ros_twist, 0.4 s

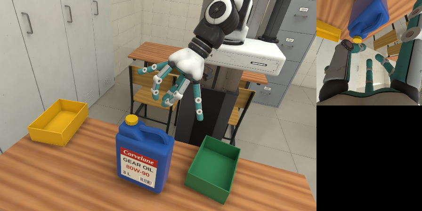R 480 -146 357, 35 -41 -84, 91 -8 42, 35, tips 0 -26 146, 112 -37 130, 14 20 146, -15 20 146, -112 -37 130. Camera 939 -54 649, -81 -18 -56, -28 96 9

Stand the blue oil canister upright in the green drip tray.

twist: {linear: {x: 0.004, y: -0.033, z: -0.080}, angular: {x: 0.12, y: -0.07, z: 0.15}}
gripper: {position: 0.037}
thumb: {thumb_x: 0.000, thumb_y: -0.020, thumb_z: 0.011}
index: {index_x: 0.005, index_y: -0.002, index_z: -0.007}
middle: {middle_x: 0.011, middle_y: 0.017, middle_z: 0.010}
ring: {ring_x: -0.011, ring_y: 0.017, ring_z: 0.010}
little: {little_x: -0.005, little_y: -0.002, little_z: -0.007}
